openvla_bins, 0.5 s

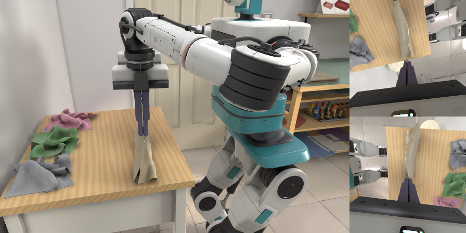R -109 -46 845, -1 91 41, -99 5 -12, 2. L -82 35 664, -1 91 41, 99 -5 13, 2. Base. Camera 1270, 0 -91 -41

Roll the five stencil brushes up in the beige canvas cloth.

165 141 141 128 128 128 10 165 141 141 128 128 128 1 128 128 128
